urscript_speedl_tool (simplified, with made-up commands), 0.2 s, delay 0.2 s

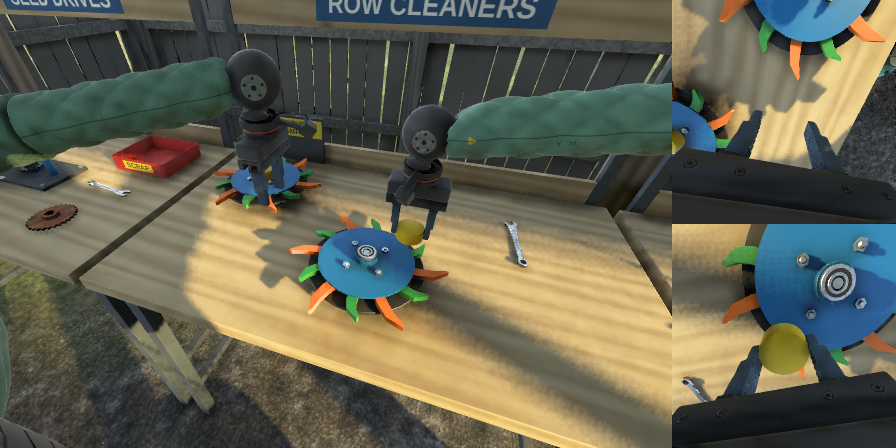R 155 408 485, 0 100 0, -95 0 31, 55. L -131 337 523, 0 100 0, -32 0 -95, 54. Base. Camera 518, 0 63 78, 100 0 0

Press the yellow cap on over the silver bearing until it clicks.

right: speedl(in_tool([0.093, 0.135, 0.021, 0.00, 0.00, 0.00]), a=5)
right: rq_move(151)
left: speedl(in_tool([-0.003, 0.001, 0.000, 0.00, 0.00, 0.00]), a=5)
left: rq_move(130)
set_base([0.000, 0.000, 0.00])
